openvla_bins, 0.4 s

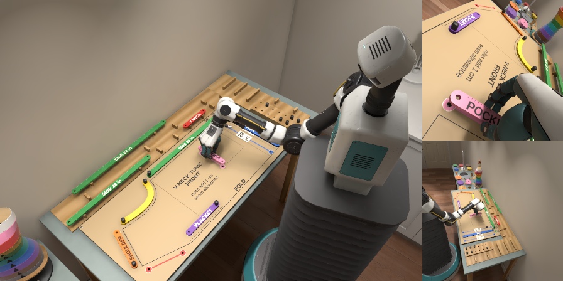R 1 57 1563, -3 68 73, -63 55 -54, 19, tips 15 30 125, 23 64 126, 7 64 125, -10 42 56, -22 42 51. Base. Camera 1248, 0 -66 -75

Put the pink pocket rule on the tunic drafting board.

130 136 137 126 129 129 12 128 128 128 128 128 128 128 128 128 128 128 128 128 128 128 128 128 128
